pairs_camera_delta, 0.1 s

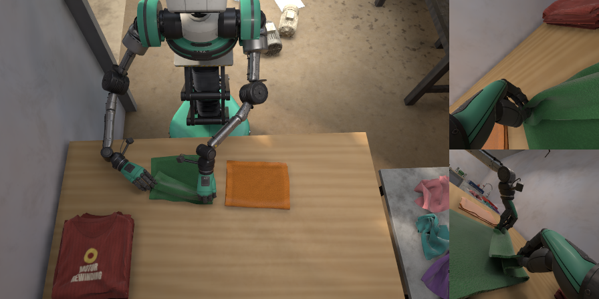R -308 144 1376, 56 64 52, 62 9 -78, 0, tips 15 41 125, 23 53 126, 4 51 126, -13 47 122, -27 49 109. L -91 193 1371, -1 47 88, 1 -88 47, 2, tips 17 -41 123, 21 -58 125, 4 -57 125, -13 -53 122, -28 -55 110. Base. Camera 2176, 0 -40 -92

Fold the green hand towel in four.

R: position x=-2 y=-8 z=+5 rotation rx=+0.0 ry=-1.0 rz=-2.3 thumb thumb_x=+1 thumb_y=+17 thumb_z=-6 index index_x=-2 index_y=-12 index_z=-4 middle middle_x=+0 middle_y=-5 middle_z=-2 ring ring_x=+0 ring_y=+0 ring_z=+0 | L: position x=+1 y=-12 z=+6 rotation rx=+3.5 ry=-0.5 rz=-0.9 grip=-2 thumb thumb_x=-1 thumb_y=-9 thumb_z=-3 index index_x=+0 index_y=+8 index_z=-3 middle middle_x=+0 middle_y=+2 middle_z=-1 ring ring_x=+0 ring_y=-1 ring_z=+0 little little_x=+0 little_y=-1 little_z=+0 | base forward=+0 left=+0 turn_left=+0.0
